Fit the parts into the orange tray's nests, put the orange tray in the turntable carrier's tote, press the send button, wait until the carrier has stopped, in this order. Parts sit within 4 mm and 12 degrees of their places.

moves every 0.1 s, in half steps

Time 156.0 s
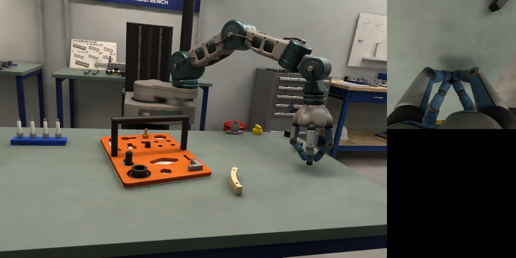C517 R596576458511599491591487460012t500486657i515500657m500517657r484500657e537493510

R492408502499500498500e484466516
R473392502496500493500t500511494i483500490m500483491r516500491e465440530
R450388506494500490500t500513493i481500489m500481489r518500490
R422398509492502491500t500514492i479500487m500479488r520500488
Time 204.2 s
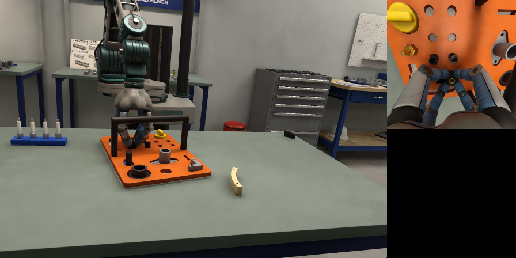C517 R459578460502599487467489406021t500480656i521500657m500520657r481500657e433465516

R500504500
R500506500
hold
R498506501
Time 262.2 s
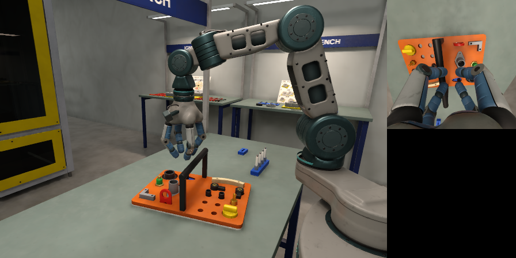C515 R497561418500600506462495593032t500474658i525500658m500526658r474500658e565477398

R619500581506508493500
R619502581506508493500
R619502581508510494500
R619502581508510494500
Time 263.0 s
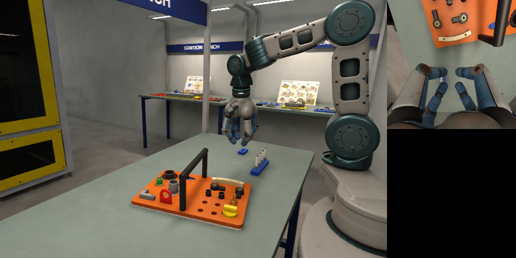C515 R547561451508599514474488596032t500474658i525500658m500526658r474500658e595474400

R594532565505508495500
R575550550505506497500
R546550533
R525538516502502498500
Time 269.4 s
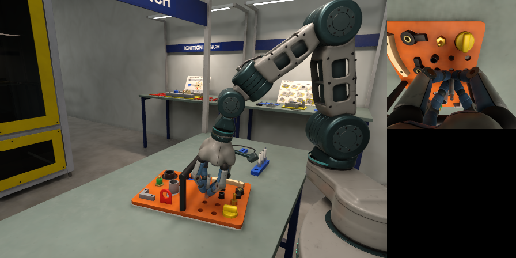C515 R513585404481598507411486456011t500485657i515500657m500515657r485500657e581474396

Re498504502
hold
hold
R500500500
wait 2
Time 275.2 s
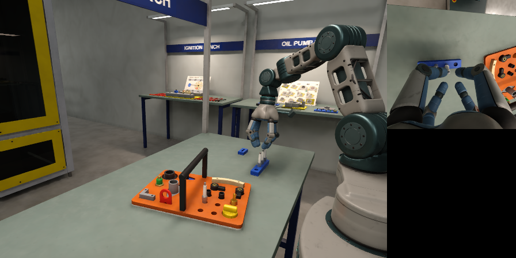C515 R570574471489598482403485480031t500475657i525500657m500525657r475500657e603482422

R500550498t500499500i501500500m500501500r499500500
R500562498t500502500i496500499m500496499r504500499
R500564498t500504498i493500497m500493497r507500497
R502556502t500507497i490500496m500490496r510500496
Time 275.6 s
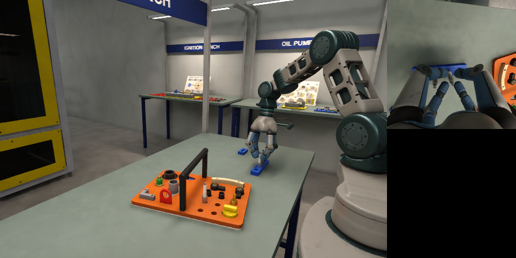C515 R570586471489598482403485480023t500478656i520500655m500520655r480500655e602485426

R502544500t500499501i503500502m500503502r497500502
R500532500
R500516500i508500503m500508503
Rm500504501
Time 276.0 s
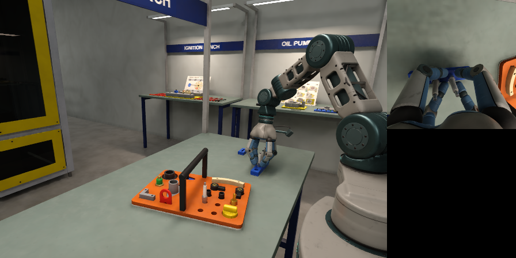C515 R570592471489598482403485480028t500476657i523500657m500523657r477500657e601487429

hold
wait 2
Rt500505500i496500500m500495500r506500500
hold
Rt500505500i496500500
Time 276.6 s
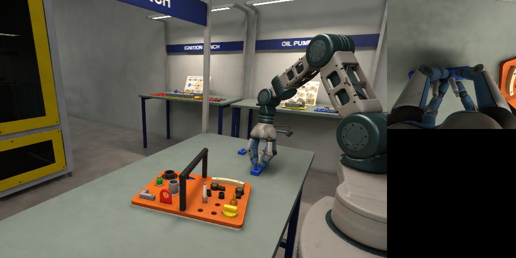C515 R570592471489598483403485480026t500478658i523500657m500523657r478500658e601487429

Rt500505500i496500500m500495500r506500500
Rt500505500i496500500m500495500r506500500
Rt500505500i496500500m500495500r506500500
Rt500501500i496500501m500499500r501500500
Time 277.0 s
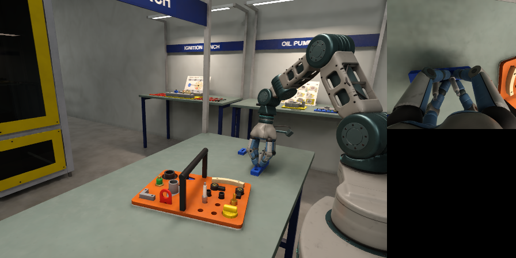C515 R570592471489598483403485480015t500484658i519500657m500518658r484500658e601487429

Rt500504498i496500498m500494497r506500497
Rt500509494i487500493m500486492r515500491
Rt500514492i481500488m500479488r522500487
Rt500511495i485500492m500484492r517500491
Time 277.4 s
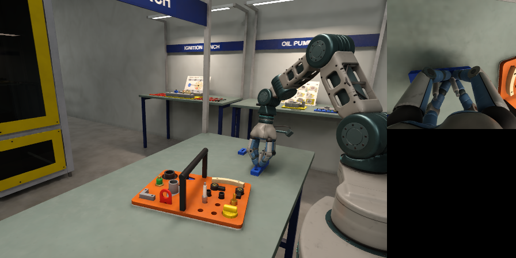C515 R570592471489598483403485480012t500485657i517500657m500516657r485500658e601487429

Rt500510495
hold
hold
R498480498
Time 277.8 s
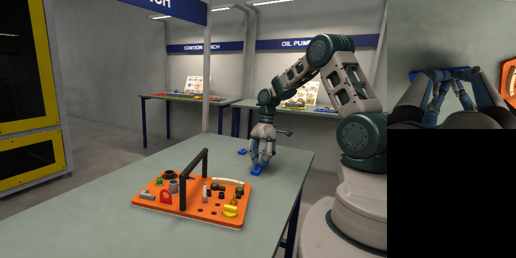C515 R570592471489598483403485480012t500485657i517500657m500516657r486500657e601487429

R498460498
R498438498e514484474
R495430495500502500500
R483444476500512498500t500511494i484500491m500482490r518500489
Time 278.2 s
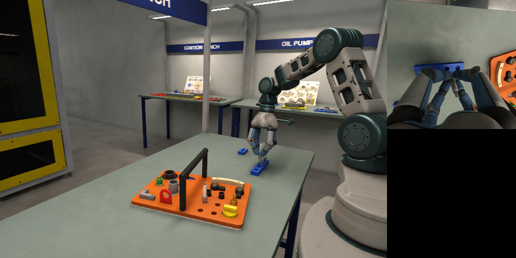C515 R569579470488598483403485482012t500485657i517500657m500516657r486500658e603483424

R466468453500522498500t500512494i482500490m500480489r520500488
R448486431501532496500t500514492i480500488m500478487r523500486
R439492418503540497500
R435494409502542498500
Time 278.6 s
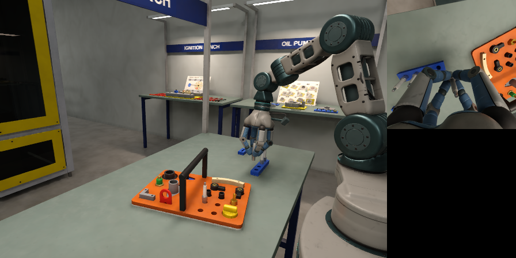C515 R558576455487599488401488506011t500486657i516500656m500516657r486500657e601477413

R435494409500542498500r522500487
R435494409500544500500
R434494411500544500500
R435492409500544500500
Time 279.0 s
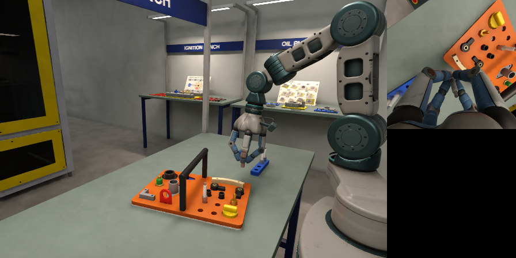C515 R544575437485599494407488536011t500486657i516500656m500516657r486500657e600474401

R435492409500542500500
R435494409500542502500
R435494409500544502500
R435494409500544502500
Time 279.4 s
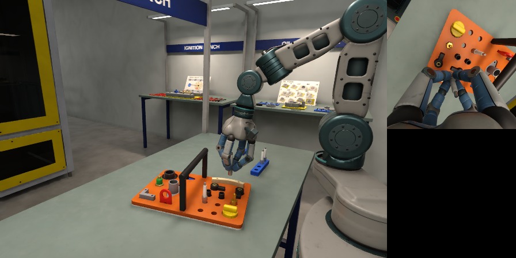C515 R530574418483599500423487563011t500486657i516500656m500516657r486500657e599473395

R434494411499544504500
R434494411499542506500
R436494412499542506500
R442500421499538504500
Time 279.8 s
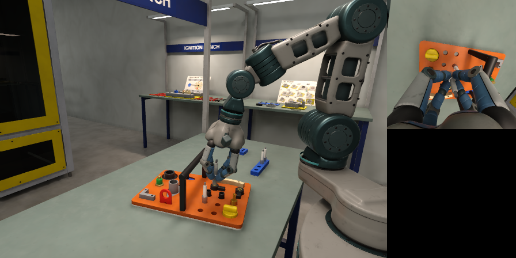C515 R517572400481598505446485583011t500486657i516500656m500516657r486500657e593473394

R453512436497530503500
R472540461497518503500
R488562483500508502500
R490558498
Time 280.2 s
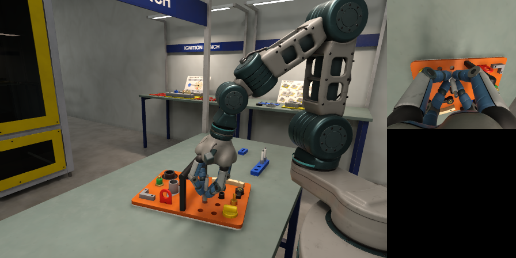C515 R511582392481598507456485589011t500486657i516500656m500516657r486500657e581473393

R487540503
R491520504e481508504
hold
hold
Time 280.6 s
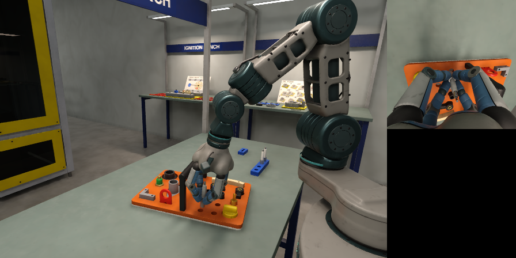C515 R510585393480598507456485589011t500486657i516500656m500516657r486500657e576474393

Rt500511495i483500491m499482490r519500489
Rt500509496i487500493m499485492r516500491
R502500500500502500500m499485492
Rm499485492
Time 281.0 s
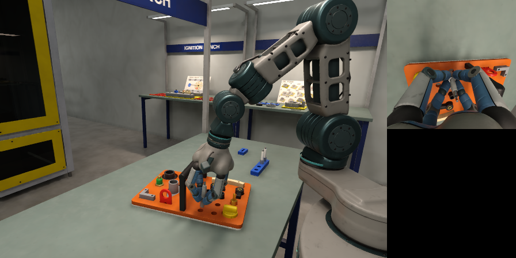C515 R509585393480598507457485589012t500485657i517500657m500516657r486500657e576474393

Rm499485492
hold
R499506504
R494516507
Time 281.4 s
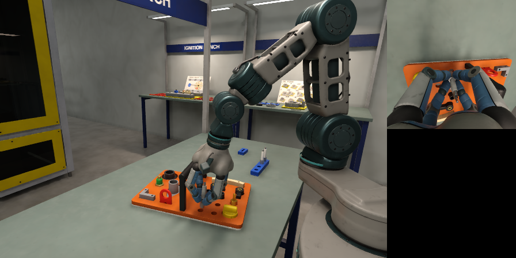C515 R509586393480598507457485589012t500485657i517500657m500516657r486500657e576474393

R492520506
R495514503
R500506500
R500504500
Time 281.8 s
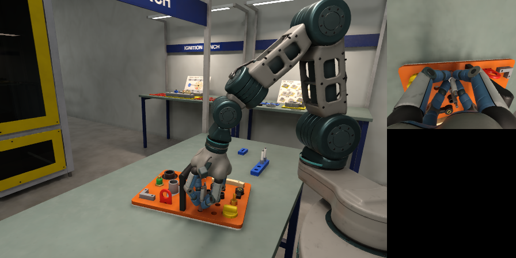C515 R508589394480598507457485589012t500485657i517500657m500516657r486500657e572475393

R500510500
R500516500
R500514500
hold
